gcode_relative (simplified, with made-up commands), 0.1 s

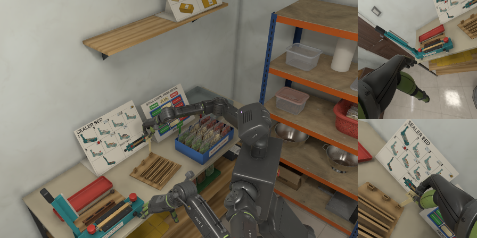R 665 -225 179, 14 1 -99, 99 -6 14, 0, tips 15 40 123, 20 53 125, 6 51 124, -10 38 59, -21 39 55. L 309 360 344, 0 0 -100, -100 0 0, 96, tips 15 12 123, 21 -106 124, 4 -106 125, -13 -107 122, -28 -104 102. Base. Camera -59 1019 1361, 31 -74 -60, -93 -37 -4

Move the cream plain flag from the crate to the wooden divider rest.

G4 P0
